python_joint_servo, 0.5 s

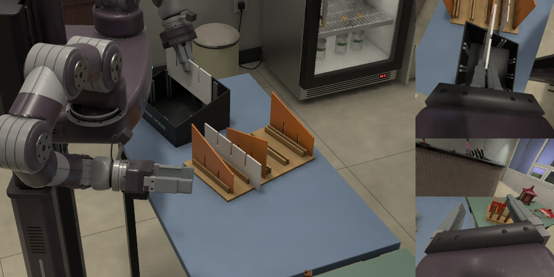R joints 104 66 31 133 -96 -77 105, 255 -298 296, 100 -1 -7, 2 -91 41, 94. L joints 75 55 11 115 52 35 -1, 220 392 175, 34 -48 -81, -81 -59 0, 8. Torso joints 881. Base. Camera 336 -1413 1187, -3 82 -58, 100 3 0
right.servo_j([1.814, 1.160, 0.545, 2.317, -1.669, -1.342, 1.836])
right.gripper.move(0.094)
left.servo_j([1.307, 0.963, 0.192, 2.004, 0.907, 0.616, -0.021])
left.gripper.move(0.008)
torso.move(0.881)
base.move(0.000, 0.000, 0.000)

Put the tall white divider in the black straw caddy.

left.servo_j([1.307, 1.065, 0.223, 1.911, 0.956, 0.591, -0.080])
left.gripper.move(0.000)
